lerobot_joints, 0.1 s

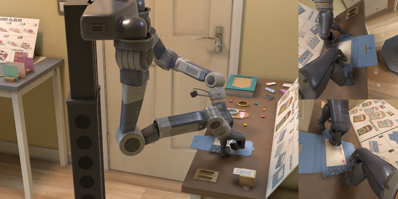R joints -67 -1 55 96 21 -57 -31, 446 -64 2, 8 5 -100, 79 61 10, 25, tips 16 19 107, 17 74 108, 6 44 74, -10 40 66, -21 39 60. L joints 48 48 -99 88 65 -57 -37, 416 74 3, -2 12 -99, -22 97 12, 24, tips 16 -20 106, 17 -74 107, 6 -43 74, -10 -40 66, -21 -39 59. Torso joints 630. Base. Camera 100 -1560 857, 2 92 -38, 100 -2 -1
{"right_j1.pos": -66.6, "right_j2.pos": -0.8, "right_j3.pos": 54.9, "right_j4.pos": 95.5, "right_j5.pos": 21.0, "right_j6.pos": -57.2, "right_j7.pos": -31.2, "right_grip.pos": 26, "right_thumb_x.pos": 15.9, "right_thumb_y.pos": 18.9, "right_thumb_z.pos": 106.9, "right_index_x.pos": 16.5, "right_index_y.pos": 73.8, "right_index_z.pos": 107.9, "right_middle_x.pos": 6.1, "right_middle_y.pos": 43.6, "right_middle_z.pos": 74.4, "right_ring_x.pos": -9.8, "right_ring_y.pos": 40.4, "right_ring_z.pos": 66.2, "right_little_x.pos": -21.5, "right_little_y.pos": 39.2, "right_little_z.pos": 59.7, "left_j1.pos": 47.9, "left_j2.pos": 47.6, "left_j3.pos": -98.8, "left_j4.pos": 87.8, "left_j5.pos": 65.2, "left_j6.pos": -56.7, "left_j7.pos": -37.4, "left_grip.pos": 25, "left_thumb_x.pos": 16.5, "left_thumb_y.pos": -19.9, "left_thumb_z.pos": 106.5, "left_index_x.pos": 16.6, "left_index_y.pos": -74.1, "left_index_z.pos": 107.4, "left_middle_x.pos": 6.1, "left_middle_y.pos": -43.3, "left_middle_z.pos": 74.1, "left_ring_x.pos": -9.7, "left_ring_y.pos": -40.1, "left_ring_z.pos": 66.4, "left_little_x.pos": -21.4, "left_little_y.pos": -39.1, "left_little_z.pos": 59.3, "t1.pos": 630.5, "forward.pos": 0.0, "left.pos": 0.0, "turn_left.pos": 0.0}

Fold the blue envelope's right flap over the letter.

{"right_j1.pos": -67.0, "right_j2.pos": -2.6, "right_j3.pos": 54.1, "right_j4.pos": 96.5, "right_j5.pos": 23.4, "right_j6.pos": -54.3, "right_j7.pos": -30.5, "right_grip.pos": 25, "right_thumb_x.pos": 16.2, "right_thumb_y.pos": 20.2, "right_thumb_z.pos": 106.6, "right_index_x.pos": 16.6, "right_index_y.pos": 73.7, "right_index_z.pos": 108.0, "right_middle_x.pos": 6.9, "right_middle_y.pos": 43.6, "right_middle_z.pos": 74.6, "right_ring_x.pos": -9.9, "right_ring_y.pos": 39.9, "right_ring_z.pos": 65.5, "right_little_x.pos": -21.1, "right_little_y.pos": 39.1, "right_little_z.pos": 59.0, "left_j1.pos": 46.9, "left_j2.pos": 47.5, "left_j3.pos": -99.1, "left_j4.pos": 86.7, "left_j5.pos": 64.4, "left_j6.pos": -56.7, "left_j7.pos": -36.8, "left_grip.pos": 32, "left_thumb_x.pos": 16.4, "left_thumb_y.pos": -19.8, "left_thumb_z.pos": 106.9, "left_index_x.pos": 14.4, "left_index_y.pos": -88.2, "left_index_z.pos": 112.4, "left_middle_x.pos": 6.1, "left_middle_y.pos": -43.3, "left_middle_z.pos": 74.2, "left_ring_x.pos": -9.7, "left_ring_y.pos": -40.1, "left_ring_z.pos": 66.5, "left_little_x.pos": -21.3, "left_little_y.pos": -39.1, "left_little_z.pos": 59.3, "t1.pos": 629.9, "forward.pos": 0.0, "left.pos": 0.0, "turn_left.pos": 0.0}
